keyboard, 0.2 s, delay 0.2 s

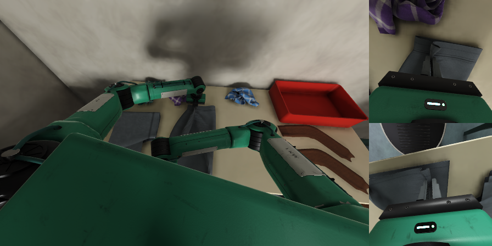R -84 641 162, 0 100 0, -99 0 10, 10. L 69 651 537, 1 99 11, 99 0 -10, 4. Base. Head 17 57. Camera 699, 0 84 54, 100 0 0

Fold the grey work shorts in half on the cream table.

R> a6 f9 s1 x4 L> a5 f7 w1 x2
